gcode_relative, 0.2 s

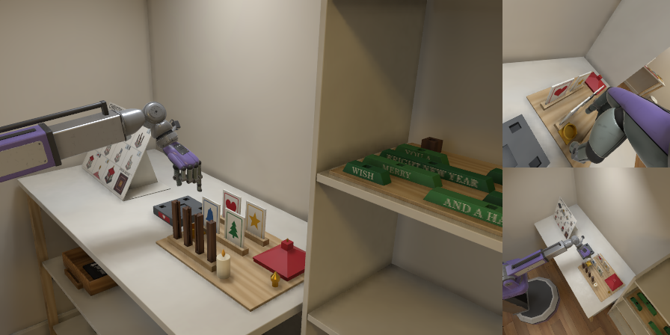R 758 34 960, 2 7 -100, 58 -81 -5, 34, tips 15 11 122, 15 84 123, 6 36 87, -9 32 78, -19 32 70. Base. Camera 371 -1199 1494, 41 84 -35, 90 -43 1

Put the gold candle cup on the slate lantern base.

G91 G1 X0.1 Y-19.3 Z-13.1 A-4.3 B3.7 C-5.8 S34.1
